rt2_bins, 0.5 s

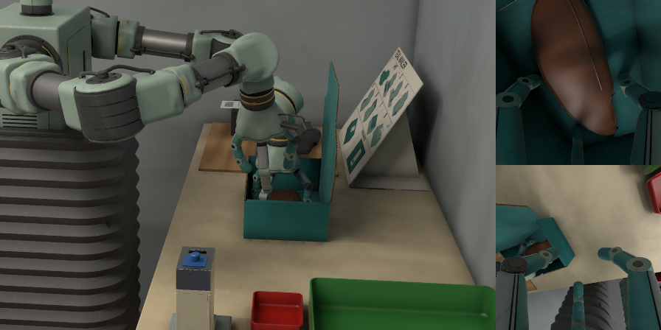R 510 -250 189, 14 28 -95, -85 -47 -26, 69, tips 0 -43 147, 37 21 147, -37 21 147. L 532 -8 17, 0 0 -100, 99 14 0, 125, tips 0 71 147, 60 -36 147, -60 -37 147. Base. Camera 515 -1665 707, -3 94 -34, 100 4 3

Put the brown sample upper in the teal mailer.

0 128 128 128 128 128 128 130 128 128 128 128 128 128 128 128 128 128 128 128 128 128 128 24 128 126 128 124 130 129 133 132 130 128 128 128
